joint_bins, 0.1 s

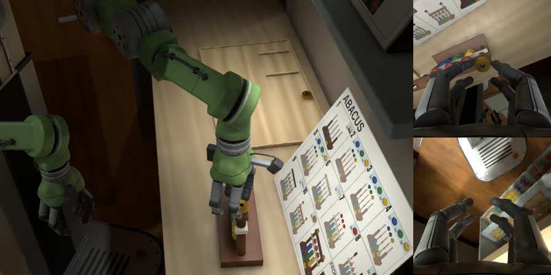R joints -8 -64 29 130 141 116 87, 168 -186 42, 0 0 -100, 46 89 0, 30, tips 18 -23 146, 18 23 147, -18 23 147, -18 -23 147. L joints -38 37 47 14 43 -122 166, 535 -159 177, -1 0 -100, -8 -100 0, 33, tips 19 24 146, 18 -24 146, -18 -25 147, -18 25 147. Torso joints 710. Base. Camera 721 -855 982, -24 71 -66, 96 29 -4

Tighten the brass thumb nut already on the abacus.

128 128 128 128 128 128 128 61 128 128 128 128 128 128 128 128 128 128 128 128 128 128 128 128 128 128 131 66 128 128 128 128 128 128 128 128 128 128 128 128 128 128 128 128
